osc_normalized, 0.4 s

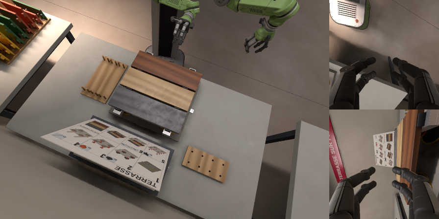R 404 93 1028, 97 -26 0, 0 2 -100, 37, tips 19 -27 147, 18 27 147, -18 26 146, -18 -27 146. L 343 541 975, 0 0 -100, -17 98 0, 37, tips 18 26 147, 18 -27 147, -18 -26 146, -18 26 146. Base. Camera 1061 71 1691, -34 1 -94, -13 99 6

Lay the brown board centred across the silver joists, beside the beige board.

done
